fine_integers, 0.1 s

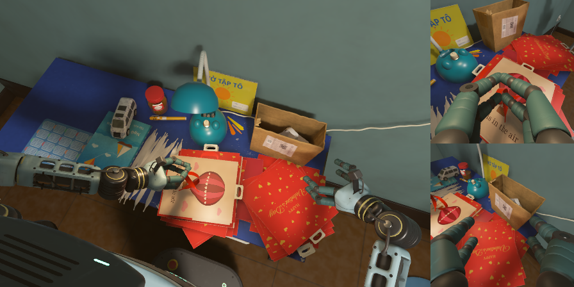R 479 -290 236, 55 60 -57, 74 -67 0, 84, tips 19 -50 131, 19 50 131, -19 50 131, -19 -50 131. L 393 95 154, 58 -58 -57, -71 -71 0, 0, tips 19 2 131, 19 -6 133, -19 -7 132, -19 5 132. Camera 141 -125 987, 40 17 -90, 34 -94 -3
47914,-28969,23612,-22862,-10105,-11885,8395,1858,-5033,13125,1857,4982,13120,-1857,5042,13077,-1857,-4974,13115,39334,9452,15390,23184,-9590,12096,0,1878,209,13110,1857,-639,13304,-1857,-702,13153,-1857,536,13172

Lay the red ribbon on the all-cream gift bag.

47919,-28964,23599,-22849,-10097,-11890,8435,1858,-5050,13123,1857,4990,13099,-1857,5048,13070,-1857,-5005,13111,39209,9532,9344,23222,-9612,12057,0,1852,-3019,10529,1857,4027,8832,-1857,3770,9031,-1857,-3794,9016
